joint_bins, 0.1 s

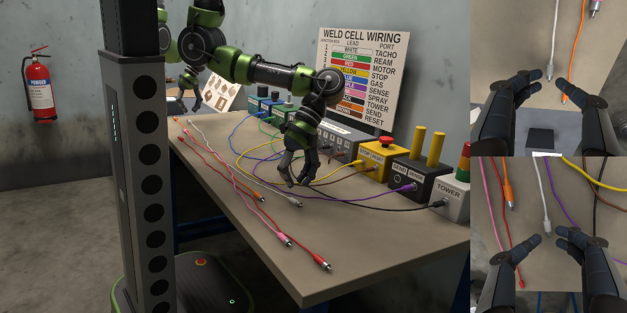R joints 55 -19 102 -33 -106 -58, 151 -426 67, 0 0 -100, 100 0 0, 21, tips 0 -20 145, 12 19 146, -12 19 147. L joints 33 -20 103 -26 -113 -44, 220 361 67, 2 0 -100, -99 12 -2, 20, tips 0 19 145, 12 -18 147, -12 -18 147. Torso joints 813. Base. Camera -394 -1016 436, 49 79 -37, 86 -52 2

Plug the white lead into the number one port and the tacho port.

128 128 128 128 128 128 42 128 128 128 128 128 128 128 128 128 128 128 128 128 128 128 40 128 128 128 128 128 128 128 128 128 128 128 128 128
